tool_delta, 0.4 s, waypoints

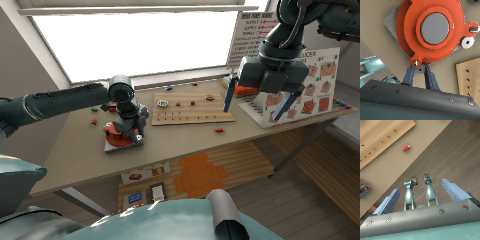R 181 210 260, 0 100 0, 97 0 -26, 110. L -158 389 318, 0 100 0, 47 0 88, 24. Base. Camera 430, 0 68 73, 100 0 0

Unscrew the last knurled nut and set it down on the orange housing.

L500500506500500500494 B500500500
